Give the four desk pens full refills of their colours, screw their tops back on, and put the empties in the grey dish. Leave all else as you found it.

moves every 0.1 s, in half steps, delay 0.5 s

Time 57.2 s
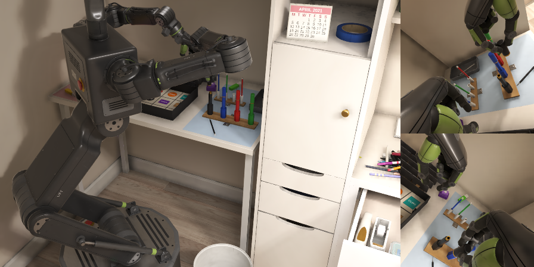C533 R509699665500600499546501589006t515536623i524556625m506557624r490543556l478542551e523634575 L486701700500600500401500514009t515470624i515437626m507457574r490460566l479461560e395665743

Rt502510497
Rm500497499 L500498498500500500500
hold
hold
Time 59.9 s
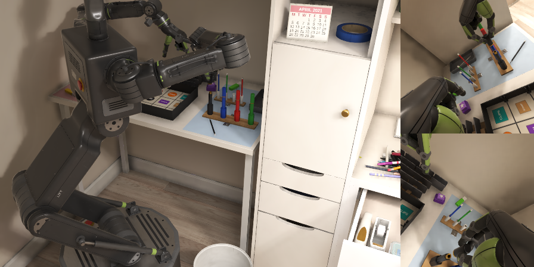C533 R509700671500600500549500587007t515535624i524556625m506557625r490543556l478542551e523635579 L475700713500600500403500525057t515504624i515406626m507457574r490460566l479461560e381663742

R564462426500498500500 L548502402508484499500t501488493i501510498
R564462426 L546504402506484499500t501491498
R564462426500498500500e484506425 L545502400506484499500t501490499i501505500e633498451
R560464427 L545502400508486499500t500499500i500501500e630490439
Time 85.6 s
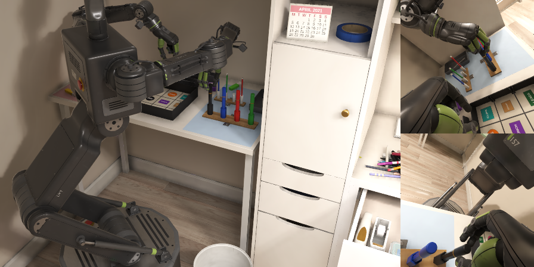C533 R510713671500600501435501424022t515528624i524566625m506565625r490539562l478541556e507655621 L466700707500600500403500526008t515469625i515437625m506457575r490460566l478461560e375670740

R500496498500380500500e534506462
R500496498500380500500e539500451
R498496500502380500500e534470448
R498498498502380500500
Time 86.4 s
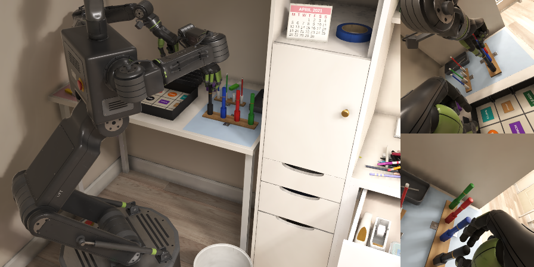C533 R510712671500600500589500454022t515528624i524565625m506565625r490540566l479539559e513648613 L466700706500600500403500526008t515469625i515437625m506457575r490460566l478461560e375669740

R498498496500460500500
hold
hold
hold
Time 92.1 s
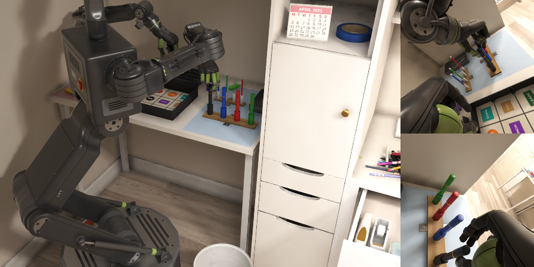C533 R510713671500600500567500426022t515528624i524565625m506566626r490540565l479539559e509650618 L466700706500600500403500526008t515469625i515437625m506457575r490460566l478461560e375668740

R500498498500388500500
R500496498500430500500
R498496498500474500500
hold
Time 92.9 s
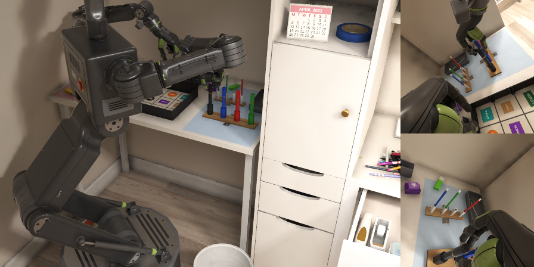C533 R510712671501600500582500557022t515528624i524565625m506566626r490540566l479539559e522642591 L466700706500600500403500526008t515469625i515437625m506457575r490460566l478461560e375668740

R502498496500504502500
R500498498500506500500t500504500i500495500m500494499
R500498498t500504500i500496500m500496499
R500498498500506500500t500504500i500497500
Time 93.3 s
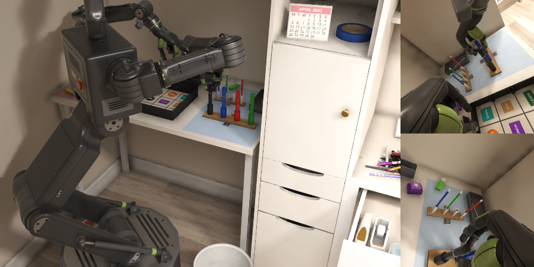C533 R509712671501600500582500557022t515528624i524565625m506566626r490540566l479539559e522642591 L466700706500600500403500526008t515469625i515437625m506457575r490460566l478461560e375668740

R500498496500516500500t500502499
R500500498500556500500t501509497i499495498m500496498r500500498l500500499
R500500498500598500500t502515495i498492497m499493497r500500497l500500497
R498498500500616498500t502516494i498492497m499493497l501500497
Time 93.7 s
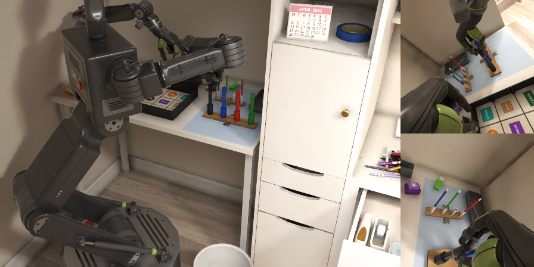C533 R510712671500600500584500554011t515533624i524559626m506558625r490540566l479539559e522642591 L466700706500600500403500526008t515469625i515437625m506457575r490460566l478461560e375668740

R498498498500620498500t502517494i498492497m500493497r500500497
R500498498500622498500i498491497m500493497r500500497l501501498e458542577
R500498496500622500500l500500498
R500498496498622500500r500501497l500500498e458518555
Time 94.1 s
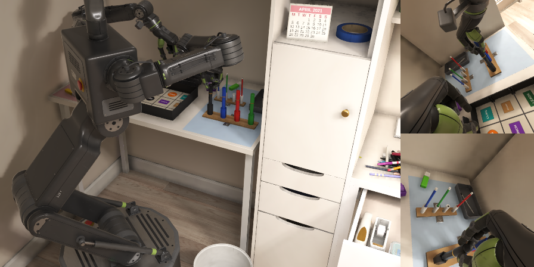C533 R510712671499600500598501518007t515535624i524557625m506556624r490540564l478539558e519644601 L466700706500600500403500526008t515469625i515437625m506457575r490460566l478461560e375668740

R500500496498622500500e455494551
R498498496500620498500r500501497l500501498e462488538
R498498496502620500500e475498529
R500498498502620500500
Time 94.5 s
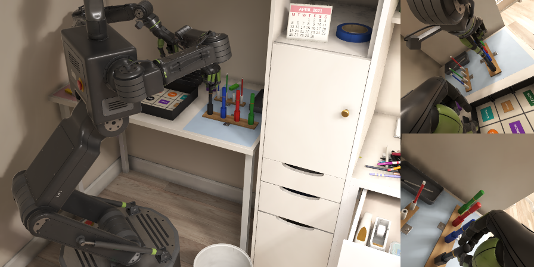C533 R510712671500600501575500434006t514536624i524557625m506556624r490540561l479540555e511651616 L466700706500600500403500526008t515469625i515437625m506457575r490460566l478461560e375669740

R500498498500620500500r500501499l500501499
R500498496500620500500e531534472
R502500496500620500500
R500500496500620500500r500501499
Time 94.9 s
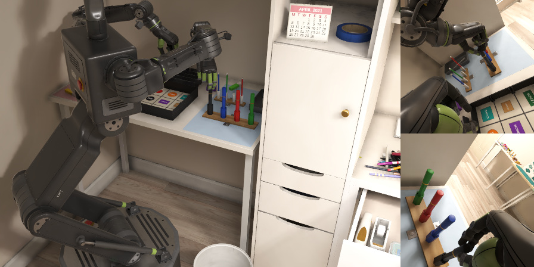C533 R510713671500600500495500400006t514536624i524557625m506556624r490541557l478541552e503650625 L466700707500600500403500526008t515469625i515437625m506457575r490460566l478461560e375668740

R500498496500620500500
R500498496502622500500
R498498496502614500500
R497498494502572500500
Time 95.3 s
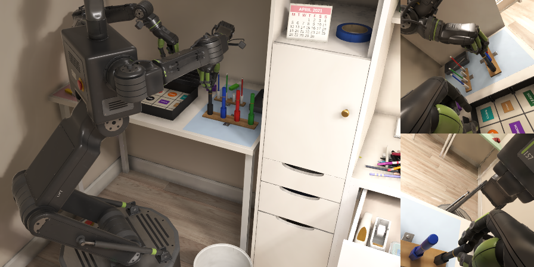C533 R510713671500600499419500441006t514536624i524557625m506556624r490542557l478542552e509656619 L466700706500600500403500526008t515469625i515437625m506457575r490460566l478461560e375668740

R498498496
hold
Rt503513496i499492497m500494497l500500499
R498498496500500500500
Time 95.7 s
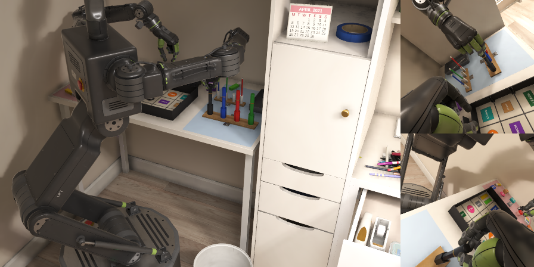C533 R510713671500600499403500525006t514536624i524557625m506556624r490543556l478542551e522655597 L466700706500600500403500526008t515469625i515437625m506457575r490460566l478461560e375668740

hold
hold
R500498496500492500500t502510497i498495498m500496498
R500498496500476500500t500503499i500499499m500499499
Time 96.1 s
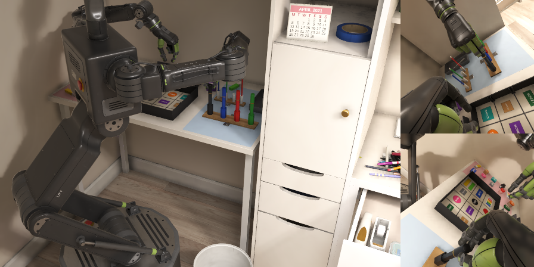C533 R510713671500600500406500535006t514536624i524557625m506556624r490543556l478542551e523655593 L466700707500600500403500526008t515469625i515437625m506457575r490460566l478461560e375668740

R500498498502438500500t500499500i500501500m500501500
R500500498502402500500t500497500i500503500m500503500
R498500498500382498500t500495500i500506500m500506500r500500501l500500501
R498498498500378498500t500493500i500507500m500508501r500497503l500500503
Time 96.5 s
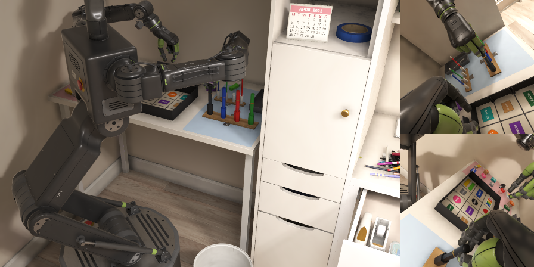C533 R510713671500600500406500534006t515535624i524557625m506556624r490543556l478542550e523655594 L466700706500600500403500526008t515469625i515437625m506457575r490460566l478461560e375668740

R498496498500378500500t500496500i500504500m500507501r500498506l501497504
R498496496500378500500m500503500r500499504l501499504e441474567
R500496496500378498500r500500503
R502496496500380498500m500499500r500500502l500500502
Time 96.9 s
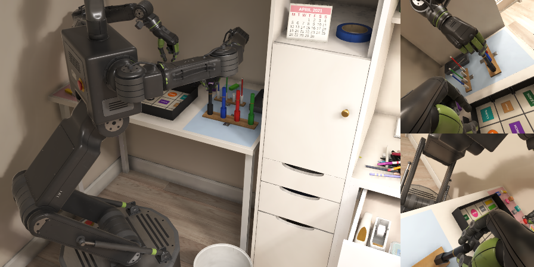C533 R510713671500600500404500472013t515532624i524561625m506560624r490543556l478542551e515657611 L466700706500600500403500526008t515469625i515437625m506457575r490460566l478461560e375668740

R500498496500380500500r500500502l500500502e500482500
R500498496500380500500i499500500r500500502e518494482
R500498498500380500500r500500502l500500502e529502469
R500498498500380500500r500500502e534504462
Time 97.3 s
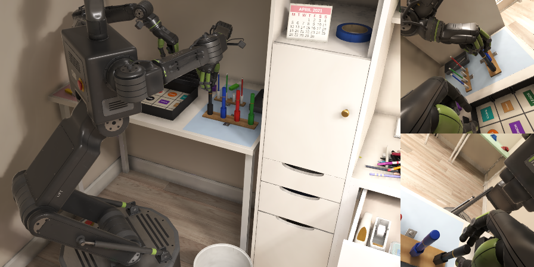C533 R510713671500600500462500407023t515528624i524565625m506566625r490541561l478540555e504652624 L466700706500600500403500526008t515469625i515437625m506457575r490460566l478461560e375669740

R500498498500380500500r500500502e539494449
R498496498502380500500l501500501e534460444
R498496498502380500500l501499501
R498496496500380500500e540474421
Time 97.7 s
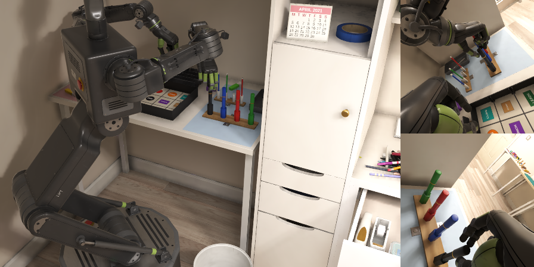C533 R510713671500600500549500413022t515528624i524565625m506565625r490540564l478540558e507650621 L466700706500600500403500526008t515469625i515437625m506457575r490460566l478461560e375668740

R498498496500380500500
R500498498500380500500
R500498498500382502500
R500498496500388502500
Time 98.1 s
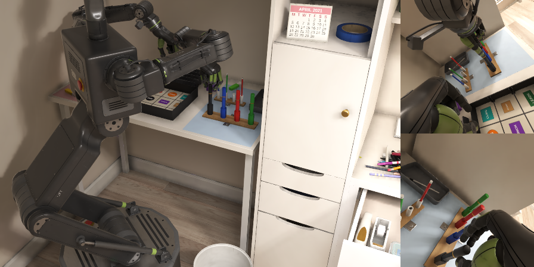C533 R510712671500600500599500484022t515528624i523565625m506565625r490540566l479539559e515644608 L466700706500600500403500526008t515469625i515437625m506457575r490460566l478461560e375668740

R500496498502428500500
R500498498502474500500
hold
R500500498500500502500
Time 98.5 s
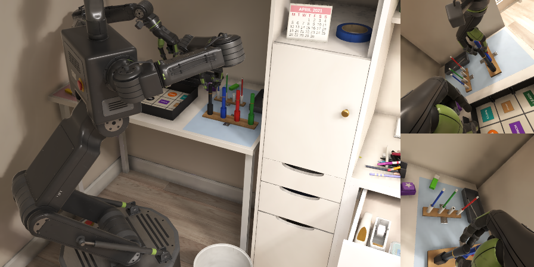C533 R509712671500600499575500566022t515528624i523565625m506565625r490540566l479539560e523642588 L466700706500600500403500526008t515469625i515437625m506457575r490460566l478461560e375668740

hold
hold
R500498498500504500500t500503500i500496500m500496500
Rt500509500
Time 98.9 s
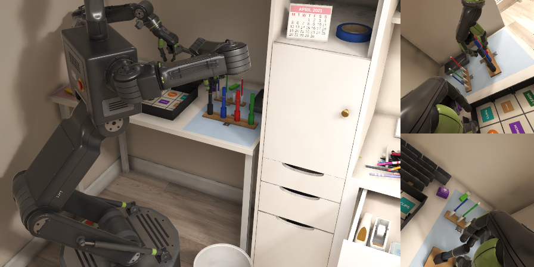C533 R509712671501600500550500587022t515528624i523565625m506565625r490540566l479539560e525643581 L466700706500600500403500526008t515469625i515437625m506457575r490460566l478461560e375668740

R500498498500504500500t500503500i500496500m500495500
R500498498500506500500t500503500i500496500m500495500
R500498498500508500500t500499500i500499500m500501500
R500498498500516500500t501507498i500498499m500498498r500500499l500500499
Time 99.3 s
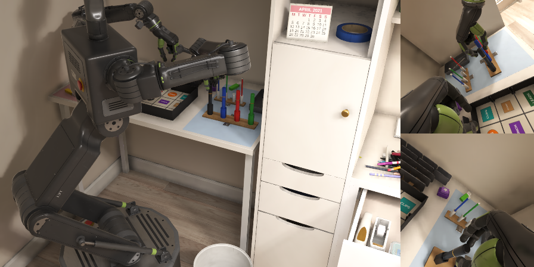C533 R510712671500600500550500586021t515528624i523564625m506564625r490540566l479539560e525643581 L466700706500600500403500526008t515469625i515437625m506457575r490460566l478461560e375668740

R500498496500554500500t501512496i499496498m500496497r500500497l501500497
R498498496500596500500t501509498m500496499
R498498500500616498500t501509498i499495499m500495499r500500497l501500497
R500498500500622498500t502510497i499494498r500500497
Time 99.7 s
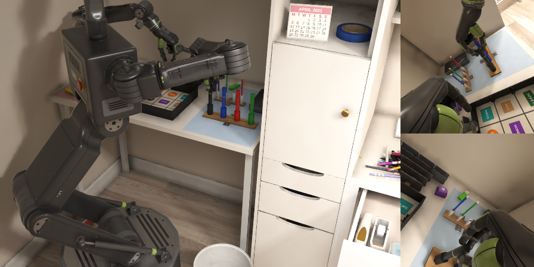C533 R510712671500600500554500584012t515533624i523560625m506559625r490540566l479539560e525643582 L466700706500600500403500526008t515469625i515437625m506457575r490460566l478461560e375668740

R500498498500622498500t502512496i499494498m499494498l500500498
R500498496500622498500t502514495i499494498m499494497r500500497l500500498e454514590
R500498496498622498500t503515495i499493498m500493497l500501498e456532577
R500498496498622500500t503515495m500493497r500501497l500501498
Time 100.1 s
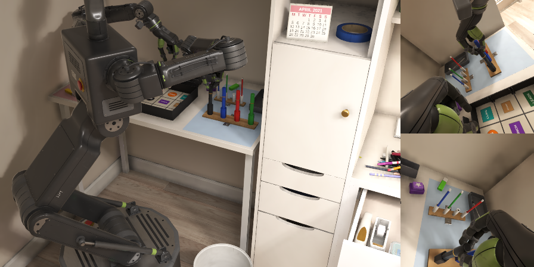C533 R510712671499600500592501540008t514536623i523559625m506559624r490540563l479539556e521644595 L466700706500600500403500526008t515469625i515437625m506457575r490460566l478461560e375668740

R500498496500622500500i499492497l500501498e460520555
R500500496500620498500e457494549
R500498496500620498500r499501499l500501499e462488538
R500498496500620500500e473500527
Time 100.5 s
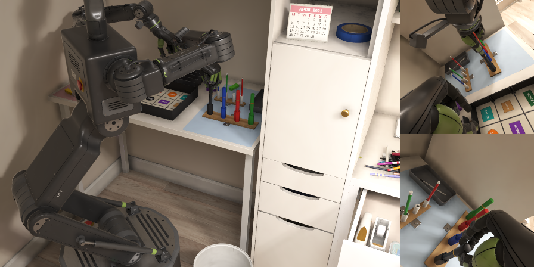C533 R510712671500600500588500453007t514536623i523558625m506558624r491540559l479539554e513648613 L466700706500600500403500526008t515469625i515437625m506457575r490460566l478461560e375668740

R500498496502620500500
R500498496502620500500t502516494r500501499l500501499
R500498496500620500500e531536470
R500498496500620500500
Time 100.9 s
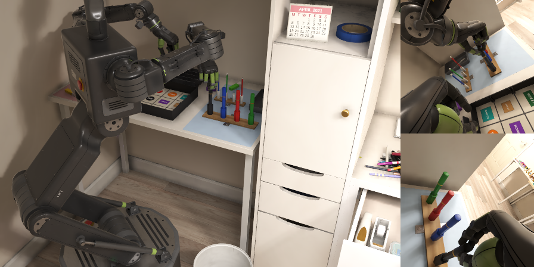C533 R510713671500600500518500402006t515536623i524558625m506557624r490541557l479541552e504650624 L466700706500600500403500526008t515469625i515437625m506457575r490460566l478461560e375668740

R500500496500620500500
R500498496500622500500
R500498496502622500500
R500498496502612500500e550488392
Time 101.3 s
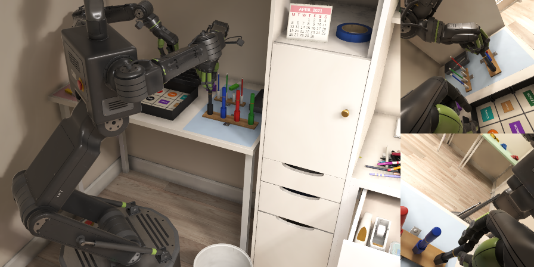C533 R510713671500600500434500425006t515537623i524558625m506557624r490542556l478542551e507655622 L466700706500600500403500526008t515469625i515437625m506457575r490460566l478461560e375668740

R498498498502570502500
R496498498502526502500
hold
hold
